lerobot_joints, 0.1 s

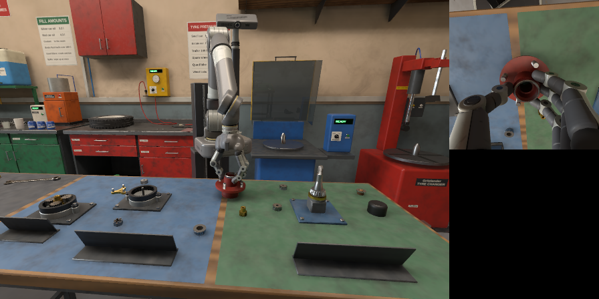R joints 17 7 6 134 -13 46 -80, 415 -72 939, 0 0 -100, 53 85 0, 49, tips 0 -32 175, 30 23 177, 0 40 179, -30 23 176. Torso joints 730. Base. Camera 1141 -370 1261, -90 34 -26, 36 93 -1
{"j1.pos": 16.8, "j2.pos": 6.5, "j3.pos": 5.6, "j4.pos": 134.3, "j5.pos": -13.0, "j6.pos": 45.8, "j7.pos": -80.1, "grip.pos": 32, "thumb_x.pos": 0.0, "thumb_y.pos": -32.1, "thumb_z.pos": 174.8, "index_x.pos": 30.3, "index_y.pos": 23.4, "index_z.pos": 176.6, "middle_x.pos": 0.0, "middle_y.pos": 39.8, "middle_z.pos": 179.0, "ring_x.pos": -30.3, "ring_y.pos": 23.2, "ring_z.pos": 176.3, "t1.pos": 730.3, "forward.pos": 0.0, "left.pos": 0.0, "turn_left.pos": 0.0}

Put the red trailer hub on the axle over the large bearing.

{"j1.pos": 16.3, "j2.pos": 3.7, "j3.pos": 6.0, "j4.pos": 132.2, "j5.pos": -14.2, "j6.pos": 51.4, "j7.pos": -81.2, "grip.pos": 22, "thumb_x.pos": 0.0, "thumb_y.pos": 7.4, "thumb_z.pos": 157.0, "index_x.pos": 30.3, "index_y.pos": 7.6, "index_z.pos": 170.6, "middle_x.pos": 0.0, "middle_y.pos": 8.5, "middle_z.pos": 170.2, "ring_x.pos": -30.3, "ring_y.pos": 8.7, "ring_z.pos": 170.9, "t1.pos": 731.2, "forward.pos": 0.1, "left.pos": 0.0, "turn_left.pos": 0.0}
